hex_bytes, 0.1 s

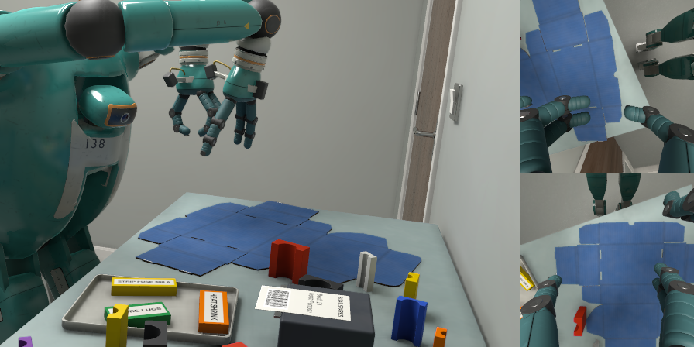R -45 201 1193, -19 98 9, 42 0 91, 126, tips 0 -75 146, 12 74 147, -12 74 147. L -115 216 1339, 11 99 -9, -76 14 63, 41, tips 0 30 130, 12 -29 131, -12 -29 131. Base. Camera 393, 2 21 98, 100 -9 0

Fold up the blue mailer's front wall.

800800800800800800000800800800800800800800800800800800800800800800AAF8008008008008008008008008008138347F9
